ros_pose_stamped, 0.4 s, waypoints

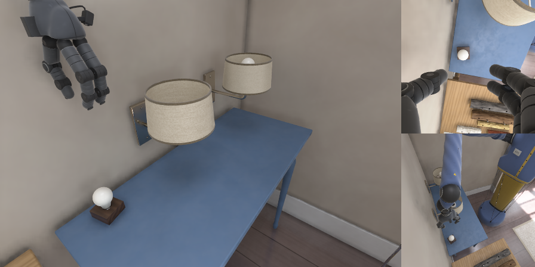R 942 -75 1150, 0 1 -100, -96 27 0, 69, tips 0 -46 177, 15 45 178, -15 45 178. Base. Camera 566 289 1323, 23 -81 -54, -97 -25 -3
pose: {position: {x: 0.9417, y: -0.0746, z: 1.1496}, orientation: {x: -0.603, y: 0.798, z: 0.003, w: 0.001}}
gripper: {position: 0.0685}
thumb: {thumb_x: 0.0000, thumb_y: -0.0462, thumb_z: 0.1768}
index: {index_x: 0.0152, index_y: 0.0449, index_z: 0.1783}
middle: {middle_x: -0.0152, middle_y: 0.0447, middle_z: 0.1782}
base: {forward: 0.0000, left: 0.0000, turn_left: 0.000}

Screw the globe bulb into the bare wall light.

pose: {position: {x: 0.9573, y: -0.0505, z: 1.0040}, orientation: {x: -0.699, y: 0.715, z: 0.005, w: 0.000}}
gripper: {position: 0.0687}
thumb: {thumb_x: 0.0000, thumb_y: -0.0461, thumb_z: 0.1768}
index: {index_x: 0.0152, index_y: 0.0453, index_z: 0.1784}
middle: {middle_x: -0.0152, middle_y: 0.0448, middle_z: 0.1782}
